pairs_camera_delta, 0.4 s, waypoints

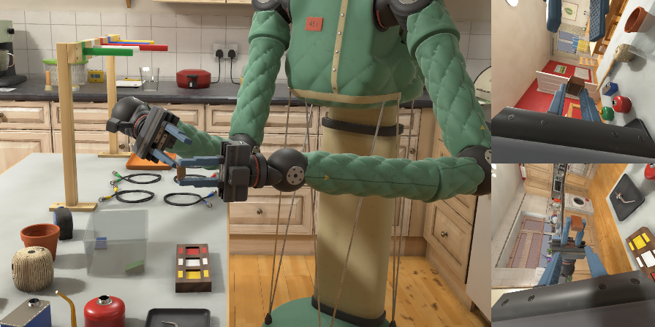R -134 -24 1153, 61 40 -68, -46 88 12, 44. L -113 16 1064, -94 2 -33, -7 97 23, 26. Camera 529, 2 -97 -26

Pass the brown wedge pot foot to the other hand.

R: position x=-1 y=+17 z=-56 rotation rx=+4.2 ry=-0.3 rz=-10.3 | L: position x=+23 y=-1 z=-8 rotation rx=-1.9 ry=-2.7 rz=+11.5 grip=-26
